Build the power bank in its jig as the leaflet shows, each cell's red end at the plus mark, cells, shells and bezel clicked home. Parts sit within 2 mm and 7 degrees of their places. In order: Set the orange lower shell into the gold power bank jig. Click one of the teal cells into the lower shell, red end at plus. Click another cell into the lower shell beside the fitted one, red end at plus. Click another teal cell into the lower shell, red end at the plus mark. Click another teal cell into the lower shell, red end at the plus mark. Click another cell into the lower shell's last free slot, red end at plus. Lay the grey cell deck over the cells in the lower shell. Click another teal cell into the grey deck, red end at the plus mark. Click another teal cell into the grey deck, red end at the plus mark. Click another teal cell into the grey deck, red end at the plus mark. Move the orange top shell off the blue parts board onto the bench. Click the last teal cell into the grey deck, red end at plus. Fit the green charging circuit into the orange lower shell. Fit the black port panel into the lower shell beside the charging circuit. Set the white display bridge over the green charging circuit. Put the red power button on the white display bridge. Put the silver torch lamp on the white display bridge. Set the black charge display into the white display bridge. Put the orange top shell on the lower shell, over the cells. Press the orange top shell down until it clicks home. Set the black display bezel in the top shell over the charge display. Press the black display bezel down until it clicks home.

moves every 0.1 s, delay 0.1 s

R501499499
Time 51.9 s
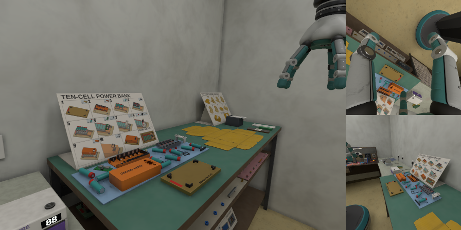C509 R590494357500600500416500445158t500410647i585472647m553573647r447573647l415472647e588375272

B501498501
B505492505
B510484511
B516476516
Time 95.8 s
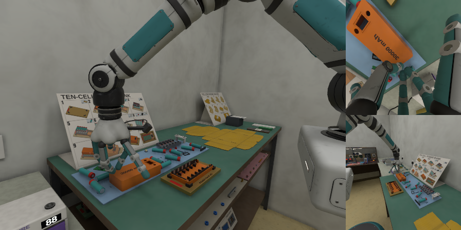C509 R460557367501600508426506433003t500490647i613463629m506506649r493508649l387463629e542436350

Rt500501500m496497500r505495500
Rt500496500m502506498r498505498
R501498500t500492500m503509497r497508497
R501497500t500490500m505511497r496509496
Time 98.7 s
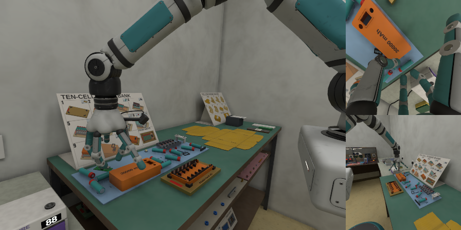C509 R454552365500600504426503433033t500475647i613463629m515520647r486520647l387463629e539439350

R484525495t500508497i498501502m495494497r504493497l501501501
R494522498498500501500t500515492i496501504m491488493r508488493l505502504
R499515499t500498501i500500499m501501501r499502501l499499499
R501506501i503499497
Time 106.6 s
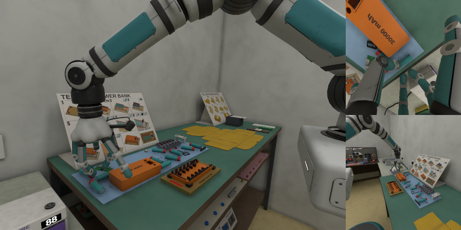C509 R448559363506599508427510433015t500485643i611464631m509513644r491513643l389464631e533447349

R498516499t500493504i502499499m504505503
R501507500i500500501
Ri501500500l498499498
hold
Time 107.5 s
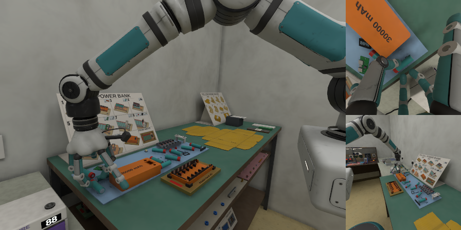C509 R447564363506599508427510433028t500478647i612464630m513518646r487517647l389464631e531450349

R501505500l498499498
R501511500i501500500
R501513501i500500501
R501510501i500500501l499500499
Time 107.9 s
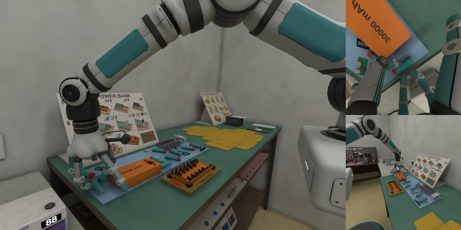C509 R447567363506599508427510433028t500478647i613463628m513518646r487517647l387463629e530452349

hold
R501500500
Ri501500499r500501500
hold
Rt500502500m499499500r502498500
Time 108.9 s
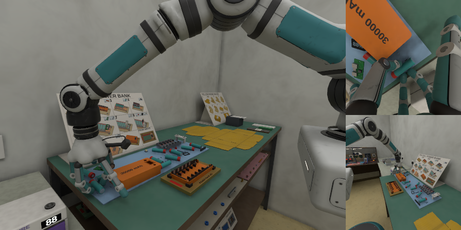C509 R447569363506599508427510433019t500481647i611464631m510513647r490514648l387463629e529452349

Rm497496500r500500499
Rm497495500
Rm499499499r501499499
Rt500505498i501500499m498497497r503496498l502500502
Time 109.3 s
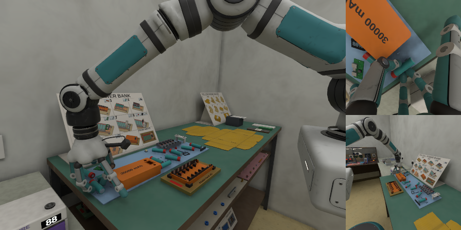C509 R447569363506599508427510433017t500479647i611464631m508510648r490514647l387463629e529452349

Rt500508496i498500502m497495496r504494497l505502505
Rt500510495i494502505m496493495r505493496l506502505
Rt500509496i493502506r504494497l507502506
Rt500508496i494502505l506502505
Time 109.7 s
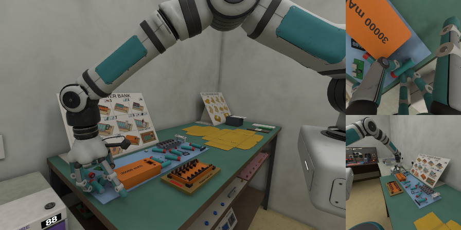C509 R447570363506599508427510433014t500481646i606466635m507510646r492512646l393465634e529452349

Ri494502505r503495497l506502505
Rl506502505
Rm497494497
R502497500
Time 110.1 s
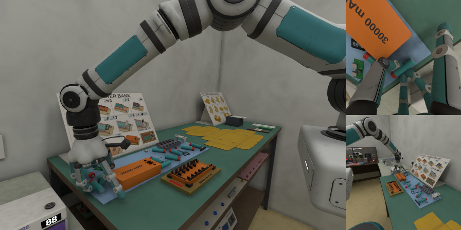C509 R447570363506599508427510433014t500481646i601467639m507510646r492512646l399467639e529452349

R502489500
R505480501
R517475504500500502500
R530475506500500503500
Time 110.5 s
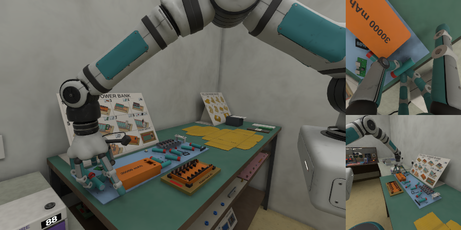C509 R449564364506599508427510433014t500481646i601467640m507510646r492512646l400468640e533446349

R543482508499500504500
R550493510499499505500
R553499511499499506500
R553499511500500506500
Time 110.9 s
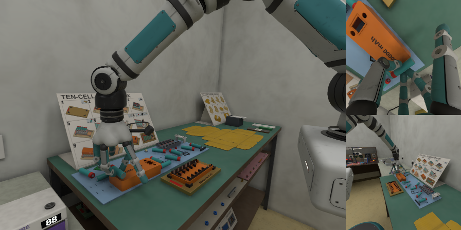C509 R467559367498600507427504432014t500481646i601467640m507510646r492512646l400468640e548430350

R553499510500500505500
R553499510500500505500
R552500510499500505500i499500501m498493496r502494497
R552499510499500505500
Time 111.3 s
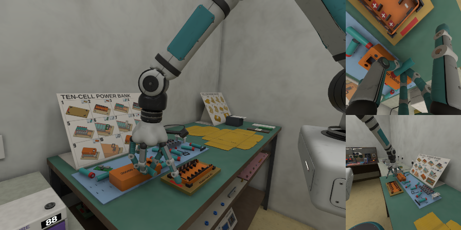C509 R489559372490599507427497432014t500481646i601467640m507510646r492512646l400468640e563420351

R548499510500500505500
R542500508500500504500
R530502506500500503500
R518503504
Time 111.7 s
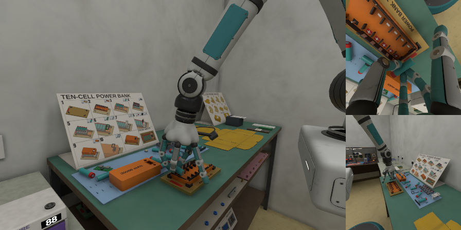C509 R507559375482598506427491432014t500481646i598468641m507510646r492511646l400468640e574414352

R508501502
hold
R501499500
hold
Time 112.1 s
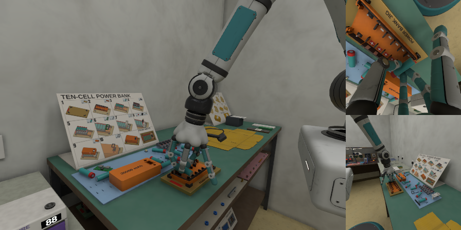C509 R510560376482598506427491432014t500481646i598468641m507510646r492511646l400468640e575414352

hold
R501501501500498500500
R500503501
R500505501500498500500
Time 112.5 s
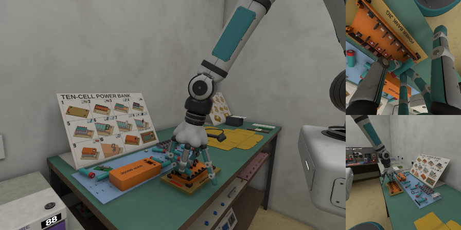C509 R510561376482598506429491431014t500481646i598468641m507510646r492511646l400468640e574414352

R501506501500499500500
R501505501498500498500
R501503500495500495500
R500501501493500493500t500509496m499493497
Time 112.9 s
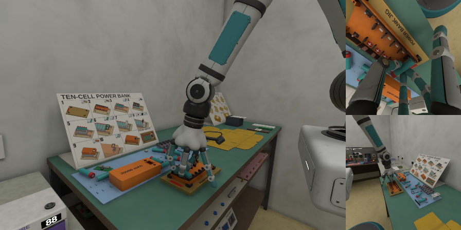C509 R510563376486599503429492430014t500481646i598468641m507510646r492511646l400468640e571416354

R500501501494500493500
R501501501496500495500
hold
R502500500
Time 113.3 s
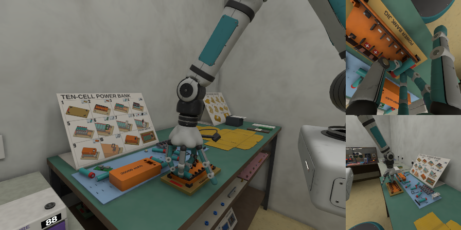C509 R510564376493600496428492431013t500481647i598468641m507509646r492511646l400468640e568418356

hold
Rt500507496m500495498r501496498
Rt500502499i501500500m500498499r500499499
Rt500499500m500501500r500501500
Rm501501500r500501500
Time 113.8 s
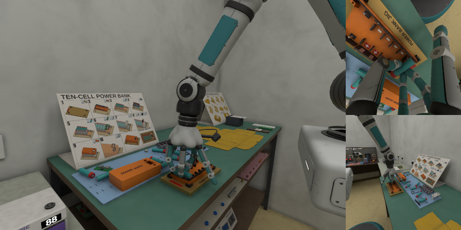C509 R510564376493600497428492431015t500479647i598468641m507510646r491512646l400468640e568418356

Rr500501500
Rt500500499i499500501m502501500r499501500
Rt500497500m503503501r498503500
Rt500497500i499500501m504504501
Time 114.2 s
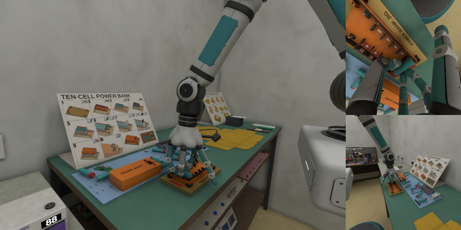C509 R510564376493600497428492431019t500477647i598468641m507511645r490513646l400468640e568418356

Rt500498500m504504501
Rt500501500m504504501
Rt500502500i504499497m502503501r499501500l497499498
Rt500502500i509497493m502503501r499502501l493498495
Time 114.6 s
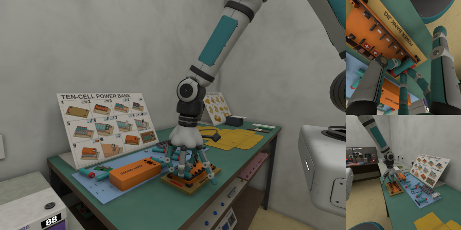C509 R510564376493600497428493431023t500477647i597468642m511514646r489515646l400467640e568418356

R501498501i508498494r498502501l494498495
R503490503501499499500t500501500i512496490m501502500l495498496
R505484505501497498500l496499497
R508487509502494496500i508497493
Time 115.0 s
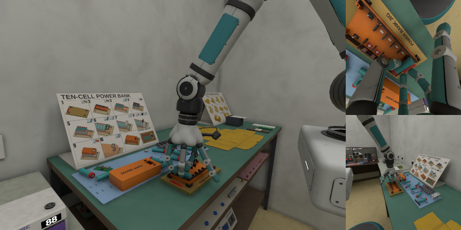C509 R511561377494600497430494429026t500479647i605466636m512517646r488517647l394466636e571416355

R509495512503492495500i505498496l496499496
R507503509502494496500l496499496
R503507503i504499497
R502508500i504499496
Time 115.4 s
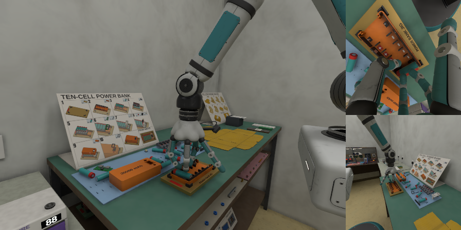C509 R513561380500600500435500424025t500479647i609464633m513516646r488517647l393466635e570417356

R501507500i504499496
R502509501m500502501l496498496
R501510500m500503502r499502501
R501507500m499504502
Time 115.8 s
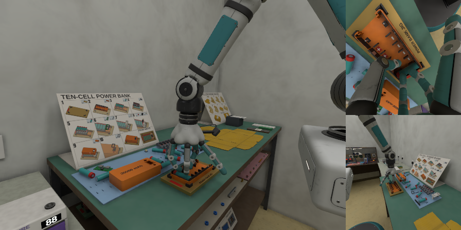C509 R513563380499600500435499424022t500479647i612463629m513513645r488514645l393465635e568418357

Rm499506503r499505503
Rm499507503r499506503
Rm499508504
Rm499509504r498507504
Rr498508504
R501504500t500499500m499511504r497509504
R501497501501502500500m499512504r497510504
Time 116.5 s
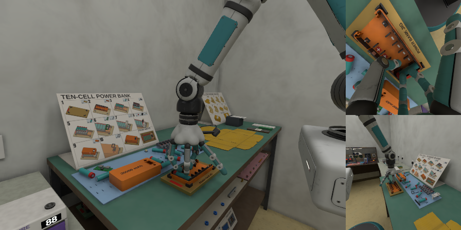C509 R513563381499600499435499424023t500478647i613463629m513514645r488515645l393465634e568418357

R500489503501507500500r497510504
R498489510500520500500
R498494519500533500500m501497499r500498499
R499498524500540499500m501494498r501495498
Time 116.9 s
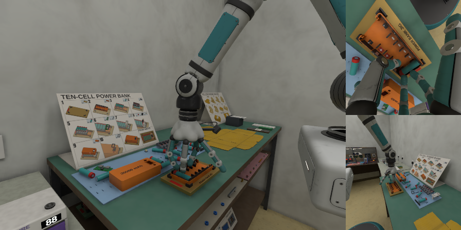C509 R513560383499600500421499438036t500478647i613463629m512525649r485524649l393465634e570417358

R498499526500543500500m501494498
R498500526500544500500r501497499
R498499526500544500500r501498499
R498499526500544500500
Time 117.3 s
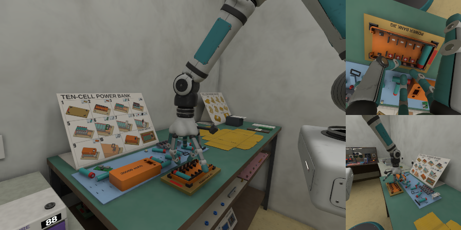C509 R511560394500600500400500497030t500478647i613463629m513519647r486519647l393465634e568419363

R497499525500544500500
R497500525500544500500
R498499526500544500500
R498499526501544500500
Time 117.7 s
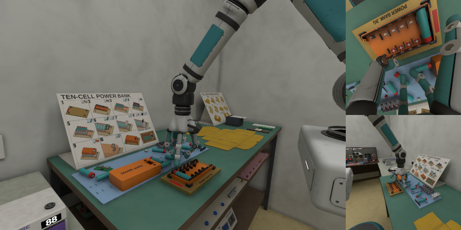C509 R510560405500600499419500559029t500478647i613463629m513519647r487518647l393465634e566422368

R498499525501544500500
R498499525500544500500
R497499525500544501500
R497499526500544500500
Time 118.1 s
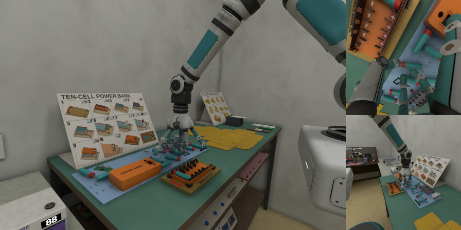C509 R508560416500600500472500596029t500478647i613463629m513519647r487518647l393465634e565425373

R498500525500544500500
R498500526501544500500
R498499525501544500500
R497500523500541500500
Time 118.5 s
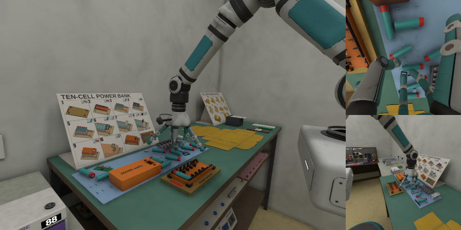C509 R507560427500600500536500593029t500478647i613463629m513519647r487518647l393465634e563429378

R498503520500535500500
R499509513500523500500
R500512506500511501500
R501508501
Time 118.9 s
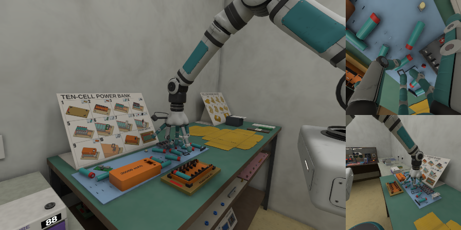C509 R506563435500600499573500569029t500478647i613463629m513519647r487518647l393465634e561433383

R501502500501500500500
hold
hold
hold
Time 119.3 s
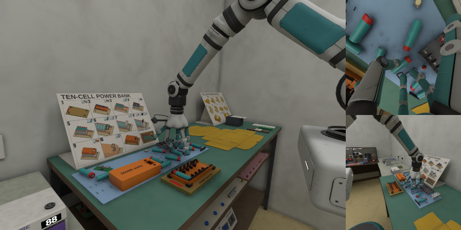C509 R506564435500600500573500568029t500478647i613463629m513519647r487518647l393465634e561433383

hold
R501505499
R501511500
R501513500
R501510500
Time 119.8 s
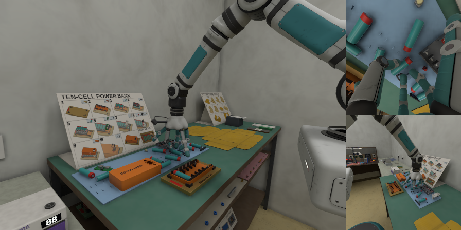C509 R506568435500600500573500568029t500478647i613463629m513519647r487518647l393465634e560435384

hold
hold
hold
Rt500504500m498496500r502497500l494498495
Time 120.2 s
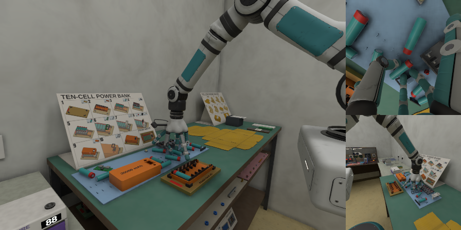C509 R506569435500600500573500568029t500478647i613463629m513519647r487518647l393465634e559435385

R501500500t500506500m497495500r503496500
Rm497495500r503496500
Rt500502500m496495500r503496500
Rt500500499m496495499r503495500
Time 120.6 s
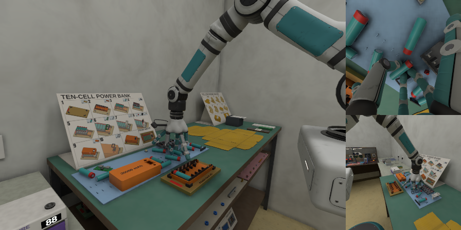C509 R506569435500600500573500568019t500482648i613463629m510513647r490515647l389464631e559436385

Rm496495499r500499499
Rt500502499m499498499r501498499
Rt500507497i499500501m498497498r502497497l499500499
Rt500510496i495502504m497495497r504494497l502501501
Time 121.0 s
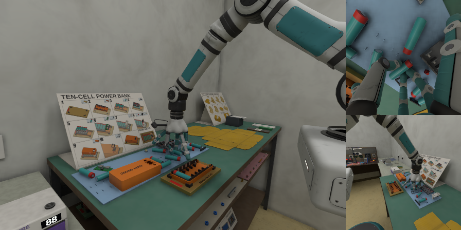C509 R506570435500600500573500568017t500481647i613463629m508511647r490514647l389464631e559436385

Rt500511495i494502505m496493496r505492496l505502505
Ri494502505l507502505
Ri494502505l506502504
Ri494502505r503493496l505502504
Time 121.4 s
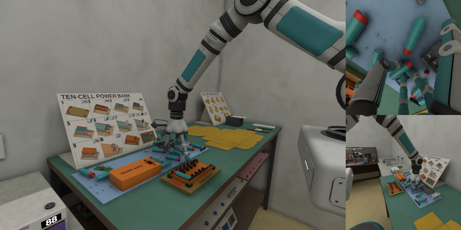C509 R506570435500600500573500568015t500482647i606466635m508511647r492513647l397466637e559436385

Ri494502504l506502504
Ri494502504l506502504
R501494499i494502504l504501502
R502485498i493502504l504501502
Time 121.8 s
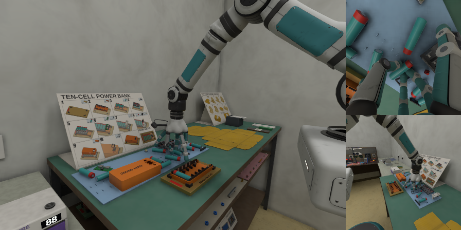C509 R506569435500600500573500568015t500482647i599468640m508511647r491513647l403469641e559435384

R503477491500500502500i493502504l504501502
R505474478499500504500i493502504m497492495l505502503
R507479464498499505500
R508490455498499507500
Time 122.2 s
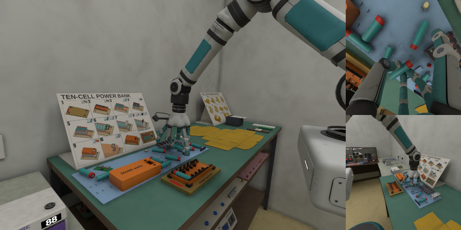C509 R508559424494600499572506569015t500482647i591470645m508511646r491513646l408470644e565427377

R509498450498500508500
R510500449498500508500
R510499449498500508500
R510499449498500508500
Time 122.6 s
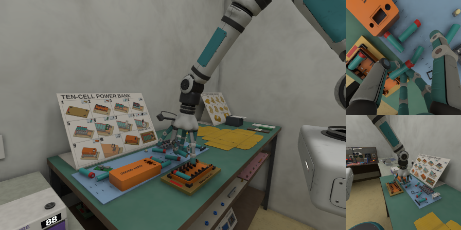C509 R511559401482598497571516568015t500482647i590471645m508511646r491513646l409470645e572419367

R510499452498500507500
R509499456498499506500i499500500r502493497l501500500
R507500466498499505500
R505502478498500504500
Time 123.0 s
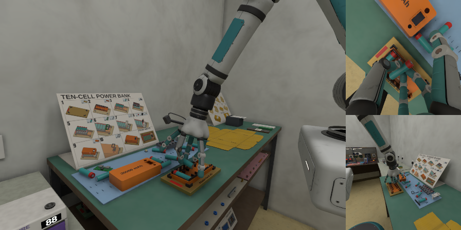C509 R514559386474596495569522569015t500482647i589471645m508511646r491513647l410471645e578414358

R503503489m498493497l501500500
R502501496499500501500
hold
hold
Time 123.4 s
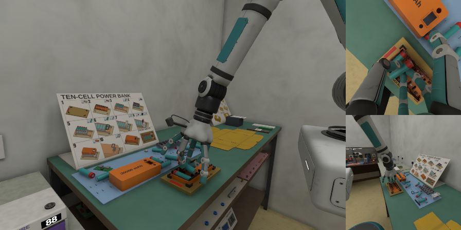C509 R514560382472596494569524568015t500482647i589471645m508511647r491513647l411471645e578414358

hold
hold
R500501501499498499500
R500503501499496498500m498492496
R501504501
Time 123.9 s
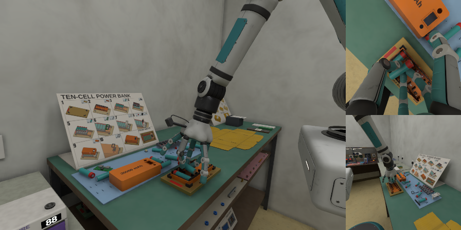C509 R514561383474596492567524570015t500482647i589471645m508511647r491513647l411471645e577415359

R501505501499499499500
R501505501497500497500
R500503501495500494500
R500502501494500493500
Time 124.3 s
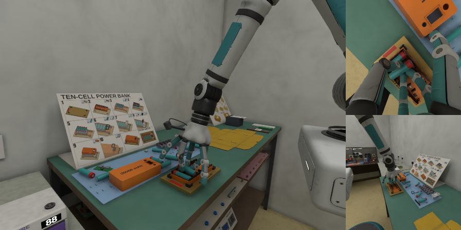C509 R514563383480597487568523569015t500482647i589471645m508511647r491513647l411471645e573417361

R501502501494500493500
R501501500
R501500500499500498500
hold
